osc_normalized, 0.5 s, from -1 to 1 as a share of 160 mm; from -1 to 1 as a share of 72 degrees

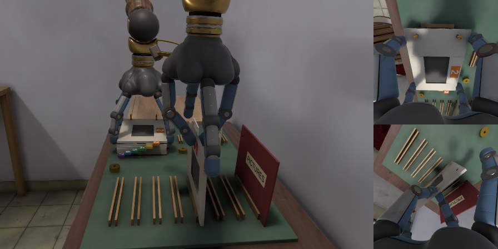R 700 -169 1026, 0 0 -100, 100 0 0, 0, tips 0 -10 178, 130 0 169, 0 9 178, -130 0 169. L 590 115 934, -1 0 -100, 69 72 -1, 187, tips 0 108 179, 99 0 180, 3 -99 180, -101 3 179. Base. Camera 613 -627 1217, 13 93 -34, 99 -12 5

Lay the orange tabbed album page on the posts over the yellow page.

[0.004, 0.004, 0.601, 0.000, 0.000, 0.000, 1.00, 0.000, 0.000, 0.000, -0.069, 0.000, 0.033, 0.000, 0.000, 0.000, 0.054, 0.000, 0.032, 0.055, 0.006, 0.248, -0.007, -0.013, 0.042, -1.00, 0.000, 0.067, -0.027, 0.111, -0.001, -0.027, -0.016, -0.107, -0.027, -0.096, -0.010, -0.022, 0.000, 0.000, 0.000]
